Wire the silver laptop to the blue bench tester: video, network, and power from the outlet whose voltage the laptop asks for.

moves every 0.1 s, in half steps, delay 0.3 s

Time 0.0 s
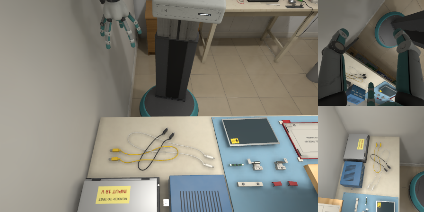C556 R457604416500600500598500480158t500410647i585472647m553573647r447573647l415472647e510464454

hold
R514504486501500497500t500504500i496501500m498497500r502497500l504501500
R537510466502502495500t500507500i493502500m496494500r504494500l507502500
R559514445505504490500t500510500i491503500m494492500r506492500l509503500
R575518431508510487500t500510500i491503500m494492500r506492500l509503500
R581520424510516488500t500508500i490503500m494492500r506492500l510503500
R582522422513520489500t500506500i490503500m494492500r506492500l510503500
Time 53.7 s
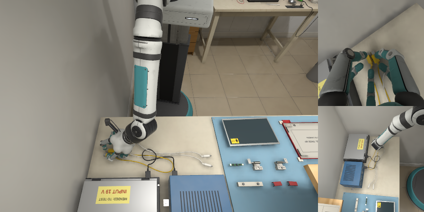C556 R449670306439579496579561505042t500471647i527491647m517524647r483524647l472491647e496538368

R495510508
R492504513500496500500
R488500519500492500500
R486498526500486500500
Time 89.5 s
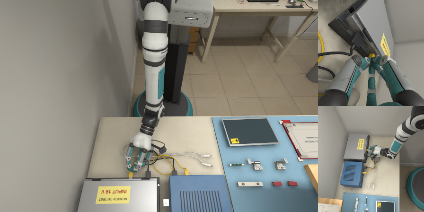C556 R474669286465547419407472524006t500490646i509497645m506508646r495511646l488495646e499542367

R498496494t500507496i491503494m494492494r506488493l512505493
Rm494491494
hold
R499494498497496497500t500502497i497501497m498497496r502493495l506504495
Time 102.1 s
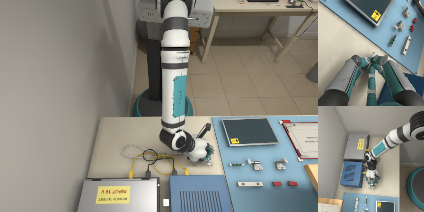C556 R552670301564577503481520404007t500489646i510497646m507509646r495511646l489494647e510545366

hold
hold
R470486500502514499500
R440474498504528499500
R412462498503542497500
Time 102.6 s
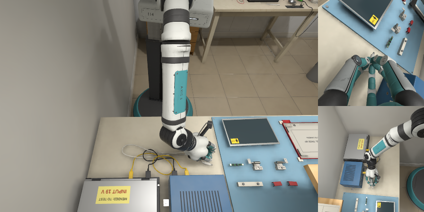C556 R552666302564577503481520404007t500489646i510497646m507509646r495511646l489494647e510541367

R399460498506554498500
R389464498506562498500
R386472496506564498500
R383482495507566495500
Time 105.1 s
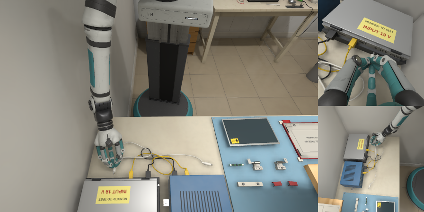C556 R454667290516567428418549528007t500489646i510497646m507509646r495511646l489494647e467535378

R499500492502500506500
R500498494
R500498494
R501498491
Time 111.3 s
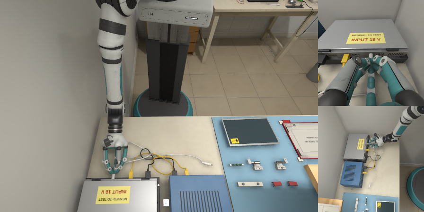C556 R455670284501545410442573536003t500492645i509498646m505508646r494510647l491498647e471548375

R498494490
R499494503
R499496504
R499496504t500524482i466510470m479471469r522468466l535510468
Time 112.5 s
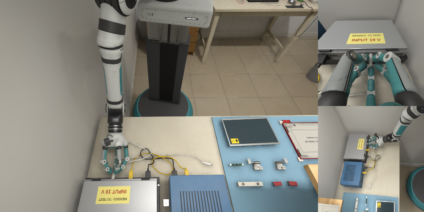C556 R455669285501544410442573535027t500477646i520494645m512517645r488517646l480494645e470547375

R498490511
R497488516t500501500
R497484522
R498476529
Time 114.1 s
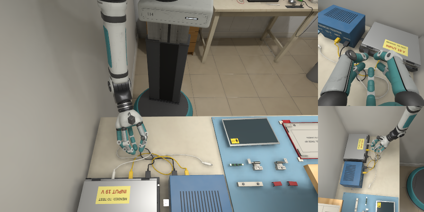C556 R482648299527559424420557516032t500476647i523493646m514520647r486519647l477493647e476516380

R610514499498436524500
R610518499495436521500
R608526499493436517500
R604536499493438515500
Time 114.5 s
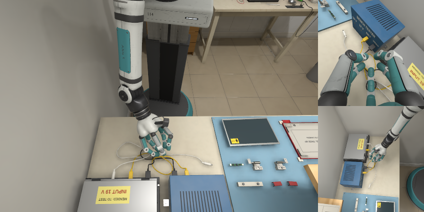C556 R506651299546569444411540477032t500476647i523493646m514520647r486519647l477493647e487515377

R600544500492444513500
R591550499491450512500
R569548492494464506500
R543542484495478504500
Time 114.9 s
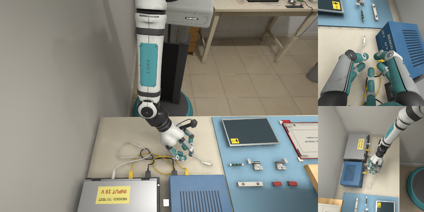C556 R530658299558574465427527437032t500476647i523493646m514520647r486519647l477493647e498522372

R519522489
R504506499
hold
hold
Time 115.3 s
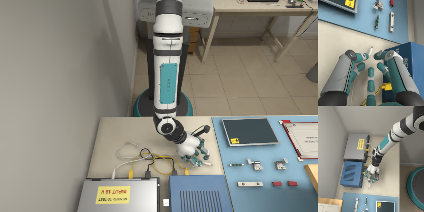C556 R544668297561576476443520420032t500476647i523493646m514520647r486519647l477493647e506534368

R515504495
R534512488
R544516486
R538516488
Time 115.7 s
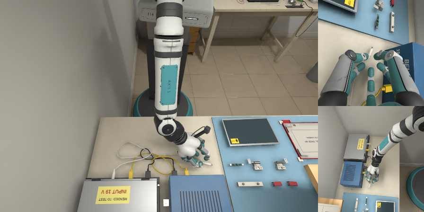C556 R544669296561575475443520420032t500476647i523493646m514520647r486519647l477493647e507536367

R523520494
R506526498
R494522502
R491516505
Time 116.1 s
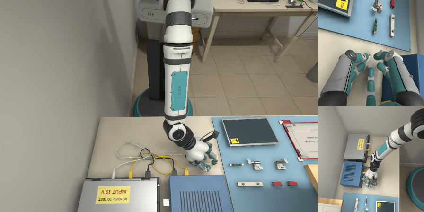C556 R553673293561576476443520420032t500476647i523493646m514520647r486519647l477493647e512541367

R491508505
R491508505r498501500
Rr496502501l496501501
Rr495503502l494502502
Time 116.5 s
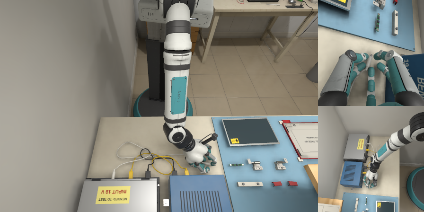C556 R552677293561575475443520420030t500476647i523493646m514520647r489518646l480492646e512545366

Rt500502500i499500500m499498500r496501502l497503502
Rt500505500i495501500m497496500r499498502l501503502
Rt500508500i492502500m495493500r501495502l504504502
Rt500510500i490503500m494491500r503493501l507505501
R499502504t500505500m497495500r500496501l503504501
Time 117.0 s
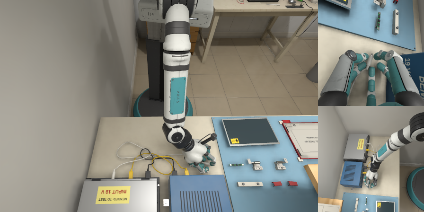C556 R552678293561575475443520420028t500477647i523493646m513519647r490517645l482491645e511546366

Rt500505500i495502500m497495500r501495501l497502500
Rt500502499i498501499m498497499r500496499l503504499
Rt500506497i494502496m495493496r503492496l508505496
Rt500507497i492502496m494493495r503491495l510506496
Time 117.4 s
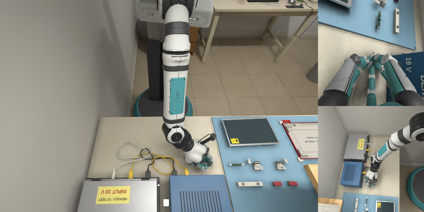C556 R551678293561575475443520420013t500486647i513496647m509512647r494513647l488493647e511546366

Rt500506497l509505495
hold
Rm495494496
hold
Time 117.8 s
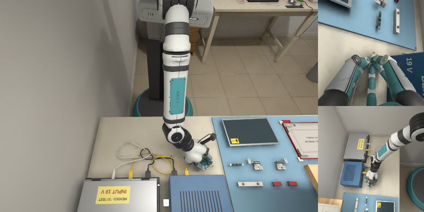C556 R552678294561575475443520420007t500489646i510496645m507509646r495512647l489494647e511546366

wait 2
R499500503
R499496503
R499490503
R498484501
R499476503
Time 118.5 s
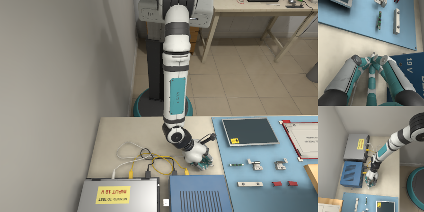C556 R552678294561575475443520420007t500489646i510496646m507508646r495512647l489494647e511546366

R499468503
R499462503
R499460503
R499462503
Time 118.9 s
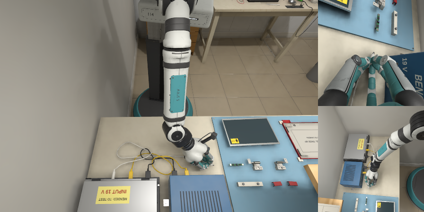C556 R552675294561575475443520420007t500489646i510496646m507508646r495512647l489495647e511544366

R499476503
hold
hold
R501496502505528496500
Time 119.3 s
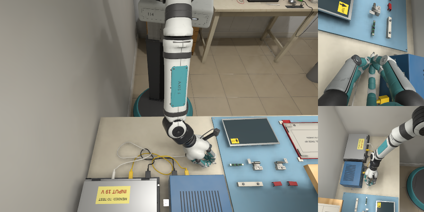C556 R552667294561575475443520420007t500489646i510496646m507508646r495512647l489495647e511536367

R501494504512556493500
R503494508516568492500
R503494508516568490500
R500496506516566486500
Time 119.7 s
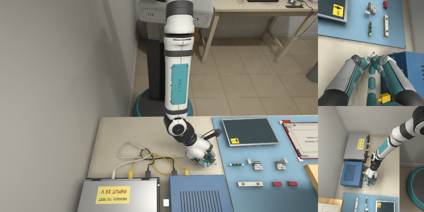C556 R552667293558575469433523430007t500489646i510496646m507508646r495512647l489495647e512535368

R501496504514566480500
R501496504512564474500
R502496506509564471500
R501496504504564469500
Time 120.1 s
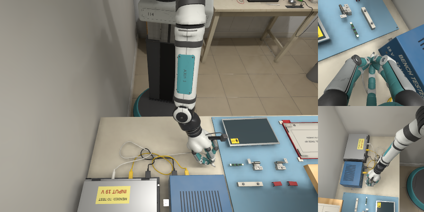C556 R552666294546575453411537474007t500489646i510496646m507508646r495512647l489495647e517528369

R502498499499560468500
R500504489496546478500
R500508483495530487500
R499506485
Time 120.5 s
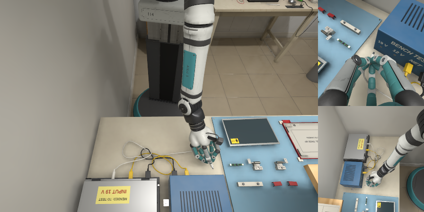C556 R552666294535570438419557517007t500489646i510496646m507508646r495512647l489495647e523527371

R499500496499504498500
hold
hold
R499498503
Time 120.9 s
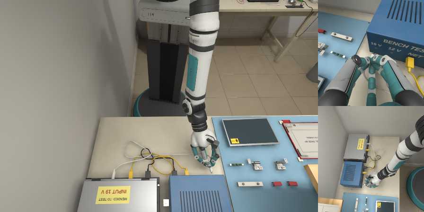C556 R552667291529565430429564530007t500489646i510496646m507508646r495512647l489495647e526531370

R499498498
R498500490
R499502485
R498502488499502498500
R499498492
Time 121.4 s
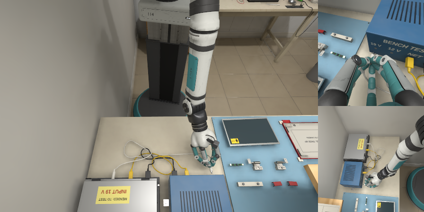C556 R553667290529566430429564530007t500489646i510496646m507508646r495512647l489495647e526531370

R498498494
R500496494
R499496492
R499496492
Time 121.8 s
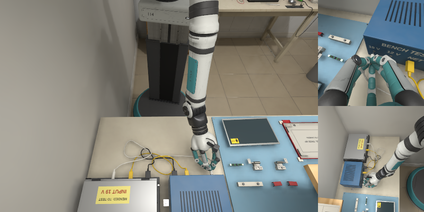C556 R552668287529565430430564531007t500489646i510496646m507508646r495512647l489495647e526533370

hold
hold
R497496497498500501500
hold
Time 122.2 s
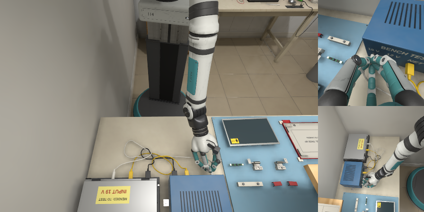C556 R553668286529565430430564531007t500489646i510496646m507508646r495512647l489495647e526533370

R498494494
hold
R498494494
hold
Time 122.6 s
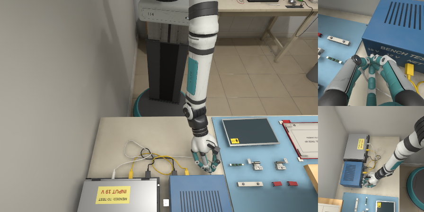C556 R552668286529565430429564531007t500489646i510496646m507508646r495512647l489495647e526533370

hold
R500494500494504502500
R499492503489506506500t500501499i499501498m498498498r500495497l505503497
R499492503484510510500t500493500i507498500m503506500r495502499l496500499
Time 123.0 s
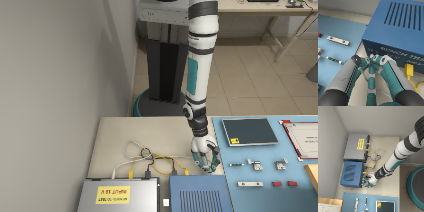C556 R552668286529566430429564531007t500489646i510496646m507508646r495512647l488495647e526533370

R499492503481514511500t500487501i513496501m507511501r492507500l489498500
R500494506479514514500t500488501m508511501r492507500l489497500
R499496509479514514500i508497501r492507500l490497500
R502500510479514514500t500497500r494505500l495499500
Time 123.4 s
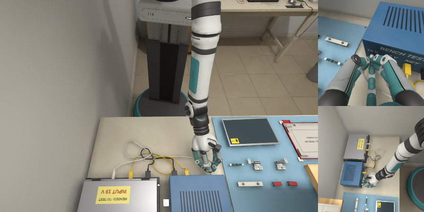C556 R552667286523562425428563530010t500487646i512496645m507510646r493513647l487495647e528534370

R503506509479514514500m501501500r496504500l499500500
R505514509483512512500r498502501
R507516508488508508500i501500500
R505516507r500500501
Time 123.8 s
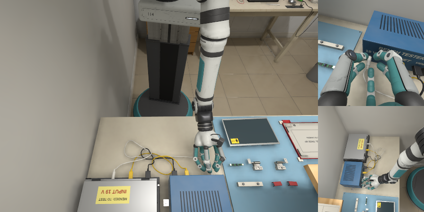C556 R552666286510551415425560528034t500476647i523492646m515520647r485521646l476492646e536537371

R504514505498502501500t500502500i499501500m499498500l501500500
R502506499t500506500i495502500m497496500r503497500l505501500
Rt500509500i492503500m495493500r504494500l508502500
R500498500t500510500i490503500m493491500r506492500l510503500
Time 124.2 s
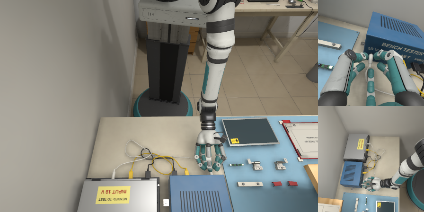C556 R553670287501544410423557527035t500475647i524492646m515520647r484522647l476492646e541545372

R498498501t500506500i495502500m496495500r503495500l505502500
Rt500506500i495502500m496495500r504495500l505502500
Rt500506500i495502500m496495500r504495500l505502500
Rt500506500i495502500m496495500r504495500l505502500
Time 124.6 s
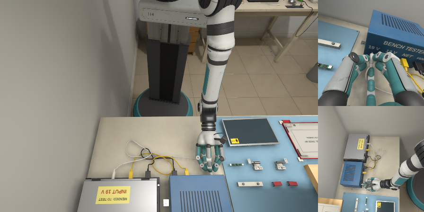C556 R554671287500544410423557528020t500484647i517494647m510514647r488517647l483494647e541546373

Rt500501499i494502499m497495500r501498499l506502499
Ri493502500m499498498l502500499
Ri492502501
Rt500502499i491503500m498497497r502497498l504501498
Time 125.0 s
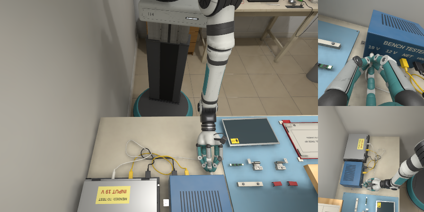C556 R554671287501544410423557528010t500489648i512496648m507510648r491513648l487496648e541546372

Rt500508496i489504491m492488493r507490494l512504493
Rt500513493i481506484m488482488r512484489l520506488
Rt500516490i476507479m486478484r515479484l525508483
Ri477507482
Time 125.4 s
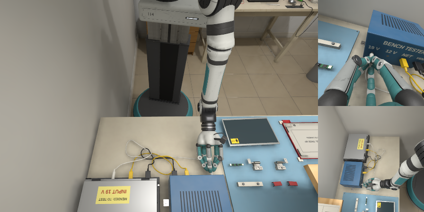C556 R554671287501544410423558528011t500488647i510497651m506510648r490514648l487496648e541546372

Rl523509484
hold
hold
R500496500t500521485i469510473m482473474r519474476l531512475
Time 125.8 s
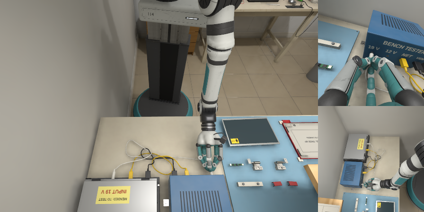C556 R554671287500544410423558528005t500491646i509497648m504507647r492511647l490495647e541546372

R498492501t500525481i464511466m479468467r522470469l536514468
R498490501t500526480i464511465m478468466r522469468l536514467
R497490499t500524482i465509467m480469468
R498494494r518470470
R497496492r519470470
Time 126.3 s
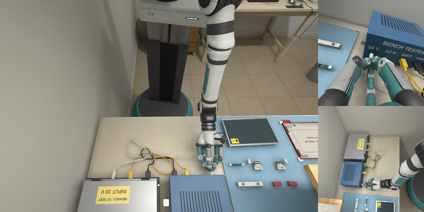C556 R554670287500544410423558528002t500492645i507500647m502506646r494511646l490495647e541545373

R498496488
R499496485
R498496484
R498496484
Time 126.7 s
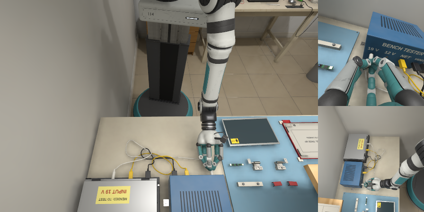C556 R554669287501544410423557528000t500494644i508500647m502506646r495511646l490495647e541545373

R498494484
R499494479
R499494475
R499494473
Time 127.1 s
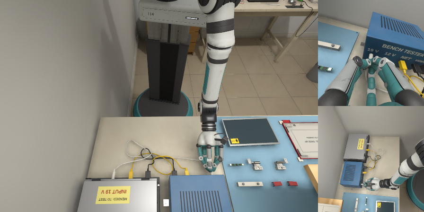C556 R553669286501545410423557528000t500495644i508499647m502506646r494511646l490495647e541545372

hold
hold
R500494489
R499494504
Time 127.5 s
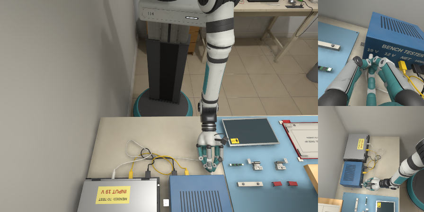C556 R553669286501545411423557528000t500495644i508499647m502506646r494511646l490495647e541545372

R498496507
R498496507t500521484i465510467m481470468
Rt500512490i475506478m487479479r514478479l526511478
R499496503t500495498i497499493m501498494r502494493l505503492
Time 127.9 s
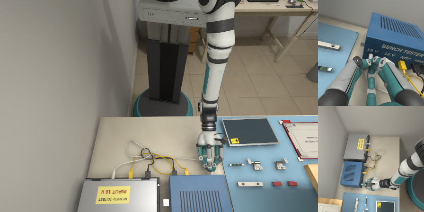C556 R553669286501544410423557528000t500495644i508499647m502506646r494511646l490495647e541544372

R499496504t500482503i513494500m511513501r493507500l489498499
Rt500482503i514494501m513515502r491509501l486498500
R499496509m511513503r490510502l486498501
R498494507t500495501r492508501l492499501
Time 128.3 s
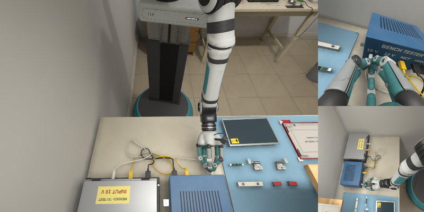C556 R553669286501544410423558528003t500491643i510497645m503506643r494511645l488494646e541544372

R498494507r494506501l498500500
R497494510i501500500m501501501l501500500
R497492514r498502501
R498486518
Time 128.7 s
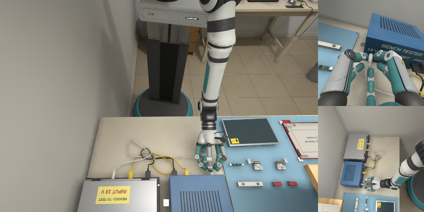C556 R553668287501544410423558528035t500475646i523492647m514520646r484521646l475492646e541544373

R497480522r500500501
R498476529r501499501
R495472538r502498500
R495464540t500498500i502499500m501501500r502499499l498499500
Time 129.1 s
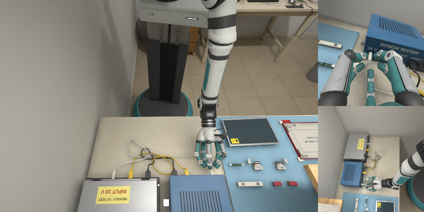C556 R553666290501544410423557528038t500475647i523492647m515521647r482524647l476492646e541541373

R496458536t500495500i506498500m503504500r499502499l495498501
R498454529t500491500i509497500m505507500r497505500l492497501
R499452526t500490500i511497500m506509500r494508500l490497500
R498452524t500490500i510497500m506509500r494508500l490497500
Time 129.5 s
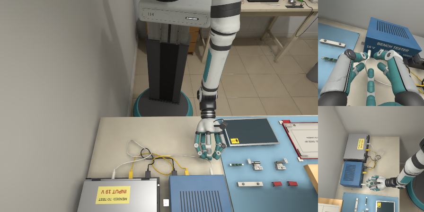C556 R553660297501544410423558528037t500474647i524492647m515521647r484522647l475492646e542534375

R498452524m504506500
R500456523
R499472515
R498488505
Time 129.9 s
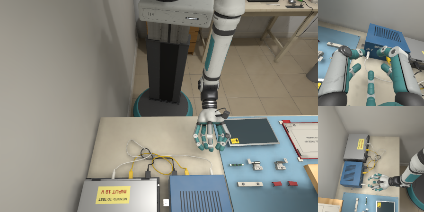C556 R552650302501544410423558528059t500462647i536488647m522530647r478530647l464488647e543524378

hold
hold
R499498503
hold
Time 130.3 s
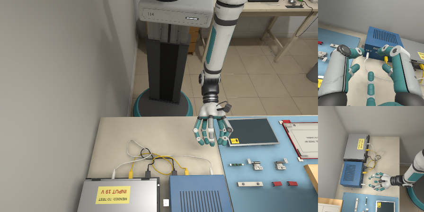C556 R552645305501544410423557528064t500460647i538488647m523532647r476532647l462488647e543518380

hold
hold
hold
hold
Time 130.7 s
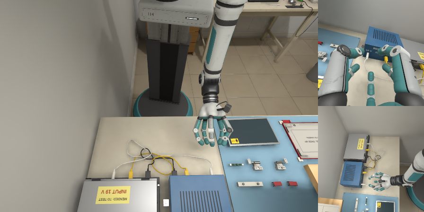C556 R552645305501544410423557528064t500460647i538488647m523532647r476532647l462488647e543518380

hold
hold
hold
hold
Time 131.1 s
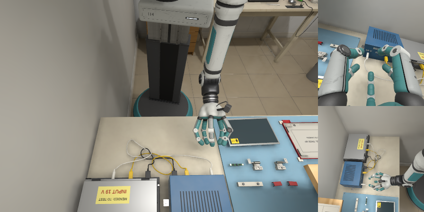C556 R552645305501544410423557528064t500460647i538488647m523532647r476532647l462488647e543518380

done
